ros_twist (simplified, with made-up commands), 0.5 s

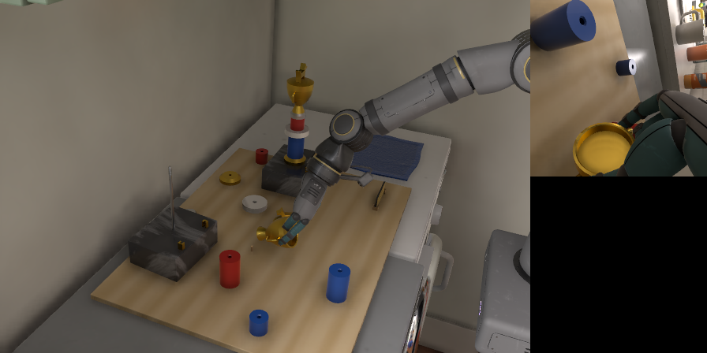R 536 149 93, 47 -10 -88, -1 99 -12, 36, tips 13 6 105, 13 72 105, 5 38 53. Base. Camera 279 936 702, 31 -80 -52, -92 -38 4

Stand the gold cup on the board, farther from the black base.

twist: {linear: {x: 0.001, y: -0.009, z: -0.001}, angular: {x: 0.07, y: 0.58, z: -0.19}}
gripper: {position: 0.021}
thumb: {thumb_x: 0.000, thumb_y: 0.000, thumb_z: 0.000}
index: {index_x: 0.000, index_y: 0.000, index_z: 0.000}
middle: {middle_x: 0.000, middle_y: 0.000, middle_z: 0.000}
cmd_vel: {linear: {x: 0.000, y: 0.000}, angular: {z: 0.000}}
